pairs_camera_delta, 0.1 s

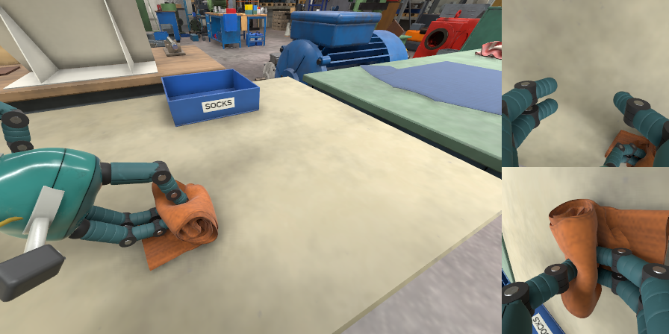R -106 52 243, 60 25 76, -58 79 20, 9, tips 0 -13 144, 12 13 145, -12 13 145. L -310 6 205, 0 74 67, 59 -54 60, 54, tips 0 36 145, 12 -35 147, -12 -35 147. Base. Head -28 42. Camera 243, 0 -74 -67

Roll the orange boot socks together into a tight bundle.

R: position x=-1 y=+1 z=-1 rotation rx=-1.0 ry=-0.7 rz=+0.7 grip=-9 thumb thumb_x=+0 thumb_y=+25 thumb_z=-14 index index_x=+0 index_y=-19 index_z=-8 middle middle_x=+0 middle_y=-20 middle_z=-9 | L: position x=+0 y=+0 z=+0 thumb thumb_x=+0 thumb_y=+0 thumb_z=+0 index index_x=+0 index_y=+0 index_z=+0 middle middle_x=+0 middle_y=+0 middle_z=+0 | base forward=+0 left=+0 turn_left=+0.0
